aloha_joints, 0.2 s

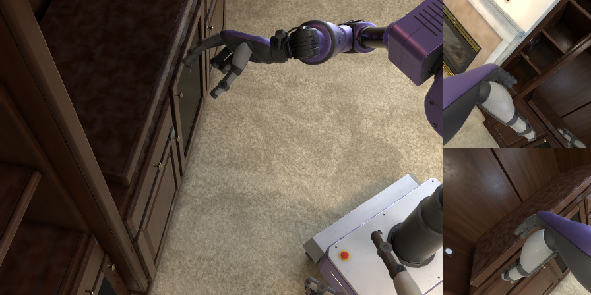R joints -18 39 35 145 8 -80 121, 591 -731 655, 91 3 -41, 1 -100 -7, 134, tips 26 -2 218, 41 157 220, 11 159 219, -17 70 116, -37 68 105. L joints 33 24 -22 133 48 -60 90, 654 10 777, 2 -98 -17, -100 -2 4, 168, tips 26 18 216, 37 -182 218, 7 -183 219, -22 -184 213, -49 -181 180. Torso joints 420. Camera 1098 128 1872, -29 -42 -86, -84 54 1
[0.571, 0.427, -0.388, 2.326, 0.837, -1.047, 1.568, 1.00, 0.026, 0.018, 0.216, 0.037, -0.182, 0.218, 0.007, -0.183, 0.219, -0.022, -0.184, 0.213, -0.049, -0.181, 0.180, -0.310, 0.683, 0.606, 2.536, 0.137, -1.396, 2.118, 0.80, 0.026, -0.002, 0.218, 0.041, 0.157, 0.220, 0.011, 0.159, 0.219, -0.017, 0.070, 0.116, -0.037, 0.068, 0.105, 0.420]

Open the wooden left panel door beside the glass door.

[0.571, 0.427, -0.388, 2.327, 0.836, -1.048, 1.569, 1.00, 0.026, 0.018, 0.216, 0.037, -0.182, 0.218, 0.007, -0.183, 0.219, -0.022, -0.184, 0.213, -0.049, -0.181, 0.180, -0.362, 0.657, 0.494, 2.516, -0.101, -1.326, 2.111, 0.69, 0.026, 0.008, 0.218, 0.041, 0.146, 0.220, 0.011, 0.147, 0.219, -0.017, 0.070, 0.116, -0.037, 0.068, 0.104, 0.420]
